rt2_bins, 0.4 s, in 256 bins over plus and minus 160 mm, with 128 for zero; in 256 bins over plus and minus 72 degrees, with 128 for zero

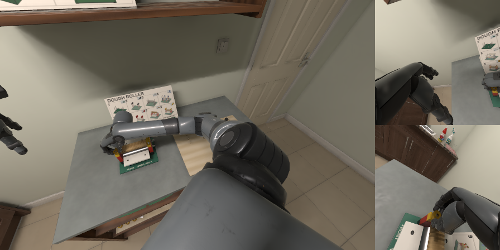R 612 -114 132, -1 0 -100, 71 71 0, 16, tips 16 31 123, 25 65 124, 6 64 124, -13 40 61. L 605 58 430, 0 0 -100, -100 0 0, 96, tips 17 13 122, 29 -106 123, 6 -107 125, -18 -107 121. Base. Head -53 47. Camera 99 -63 711, 41 -54 -73, -80 -61 0

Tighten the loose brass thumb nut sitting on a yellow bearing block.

0 128 130 128 128 128 45 251 128 129 129 128 128 128 128 128 128 128 129 126 128 128 128 128 128 128 0 128 128 128 128 128 128 128 128 128 128 128 128 128 128 128 128 128
